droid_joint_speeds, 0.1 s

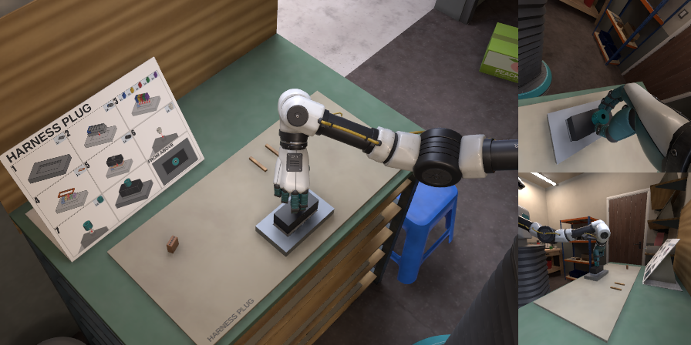R joints 57 12 49 45 -110 -89, 581 -241 108, 0 0 -100, -7 100 0, 25, tips 14 26 124, 24 66 125, 7 66 126, -10 40 66, -22 39 59. Torso joints 398. Base. Camera 607 535 1247, 5 -59 -80, -100 -9 1

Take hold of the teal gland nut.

[-0.77, 0.13, 1.38, 0.05, 0.62, 1.69, 0.90, 0.006, 0.058, -0.009, -0.001, -0.032, -0.009, 0.000, -0.030, -0.008, 0.000, 0.000, -0.020, 0.005, 0.011, -0.014, 0.000, 0.000, 0.000, 0.00]
